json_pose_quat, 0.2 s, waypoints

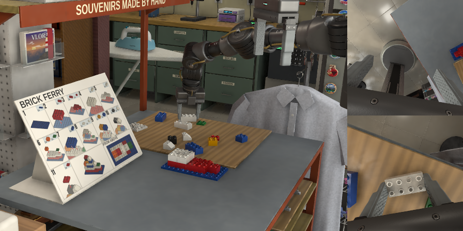R 319 -878 29, -5 -25 -97, -98 19 0, 62. L 457 5 447, 0 0 -100, 0 -100 0, 110. Base. Camera 992 965 639, -30 -91 -30, -95 30 3
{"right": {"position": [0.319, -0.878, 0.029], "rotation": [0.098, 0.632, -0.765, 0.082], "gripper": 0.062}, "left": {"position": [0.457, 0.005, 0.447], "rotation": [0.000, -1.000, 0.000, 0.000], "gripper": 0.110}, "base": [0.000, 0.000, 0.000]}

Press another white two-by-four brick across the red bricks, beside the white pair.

{"right": {"position": [0.321, -0.872, 0.046], "rotation": [0.099, 0.631, -0.765, 0.083], "gripper": 0.050}}
